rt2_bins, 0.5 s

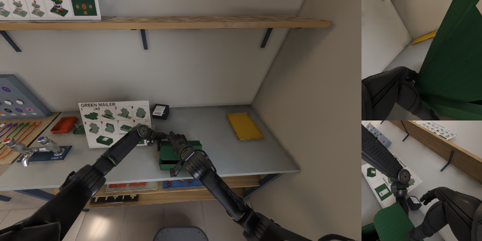R 455 35 225, 45 23 -87, 77 39 50, 66, tips 12 0 105, 20 79 106, 5 78 105, -8 33 56, -17 32 50. L 562 97 57, -16 -18 -97, -64 77 -4, 81, tips 13 10 103, 18 -89 104, 3 -90 105, -11 -90 102, -24 -88 85. Base. Head 0 45. Camera 135 0 704, 71 0 -71, 0 -100 0

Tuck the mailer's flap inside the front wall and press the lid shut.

0 131 135 98 128 128 129 45 128 128 128 128 128 128 128 128 128 128 128 128 128 128 128 128 128 128 128 128 128 0 128 128 128 127 128 128 128 128 128 128 128 128 128 128 128 128 128 128 128 128
